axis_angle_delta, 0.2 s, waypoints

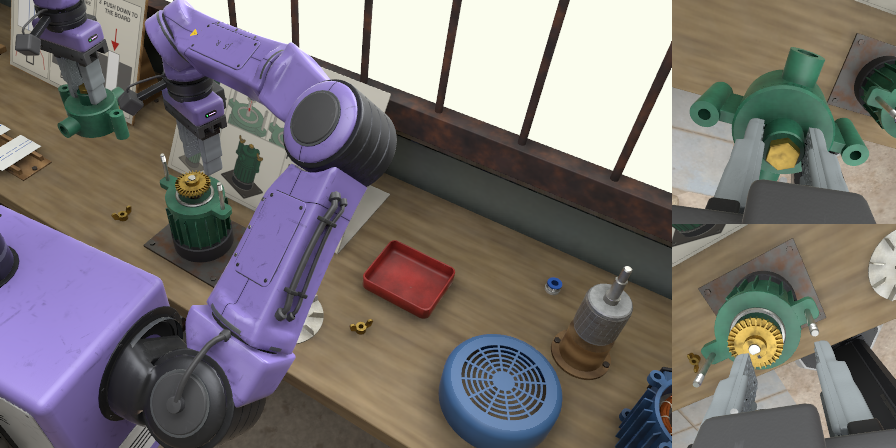R 432 28 223, -1 -1 -100, -37 -93 1, 47. L 436 252 269, 0 0 -100, 0 -100 0, 31. Base. Camera -149 -490 863, 62 30 -72, 46 -89 2

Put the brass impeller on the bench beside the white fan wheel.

right position: 0.3 3.2 -1.4; rotation: 0.87 -0.48 -0.08 0.7
left position: 0.0 0.0 0.3; rotation: 0.93 0.08 0.36 0.2; gripper: 2.1
